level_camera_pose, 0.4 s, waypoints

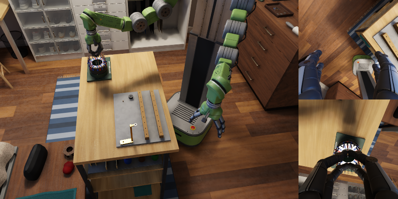R -342 889 1215, -1 100 1, -91 0 -41, 0, tips 18 -6 145, 18 5 145, -18 5 145, -18 -5 145. L 271 870 635, 0 100 0, -82 0 58, 126, tips 18 74 147, 18 -74 147, -18 -74 147, -18 74 147. Base. Camera 1908, 0 74 68, 100 0 0
R415722554499600501409500459000t500500500i500500500m500500500r500500500 L568717409500600500418500558126t500500500i500500500m500500500r500500500 B500500500

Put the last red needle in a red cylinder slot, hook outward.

R415725554t500524486i500466476m500466476r500534476
